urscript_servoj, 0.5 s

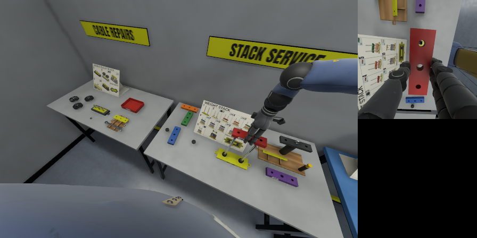R joints 111 37 -118 121 -69 7 -9, 647 -172 324, -1 0 -100, -100 -1 1, 49, tips 0 -30 190, 15 42 192, -15 42 192. Torso joints 899. Base. Camera 130 26 892, 59 29 -75, 43 -90 -1
servoj([1.9332, 0.6465, -2.0585, 2.1095, -1.2058, 0.1140, -0.1643])
rq_move(174)
set_thumb([0.000, -0.030, 0.190])
set_index([0.015, 0.042, 0.192])
set_middle([-0.015, 0.042, 0.192])
set_torso([0.899])
set_base([0.000, 0.000, 0.0000])

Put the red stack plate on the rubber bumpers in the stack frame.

servoj([1.9242, 0.6421, -2.0608, 2.1096, -1.2069, 0.1008, -0.1607])
rq_move(199)
set_thumb([0.000, 0.070, 0.129])
set_index([0.015, -0.026, 0.173])
set_middle([-0.015, -0.026, 0.173])
set_base([0.000, 0.000, -0.0004])
